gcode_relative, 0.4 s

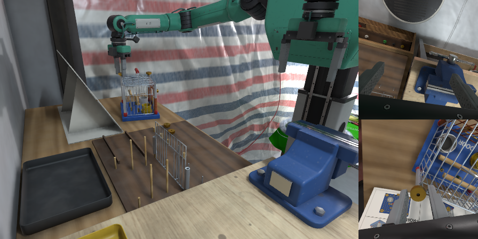R 492 -652 169, 0 0 -100, -25 97 0, 32. L 323 100 283, 0 0 -100, 0 100 0, 110. Base. Camera 911 373 387, -55 -74 -39, -81 59 2

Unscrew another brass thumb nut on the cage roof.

T1 G91 G1 X-0.5 Y0.1 Z0.3 A-0.1 B0.0 C31.2 S21.3
